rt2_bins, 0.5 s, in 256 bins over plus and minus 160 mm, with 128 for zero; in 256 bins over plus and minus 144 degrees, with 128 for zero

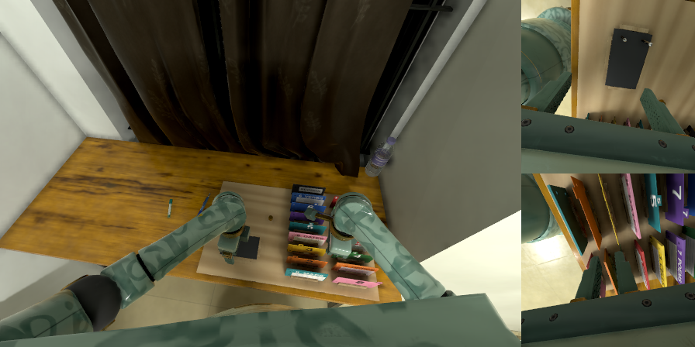R 309 -228 920, 1 0 -100, 95 -30 1, 20. L 347 48 895, 0 1 -100, 95 -30 -1, 96. Base. Camera 93 -6 1584, 60 -5 -80, -9 -100 0

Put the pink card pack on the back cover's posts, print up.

0 128 128 128 128 128 128 208 128 128 128 128 128 128 32 163 116 132
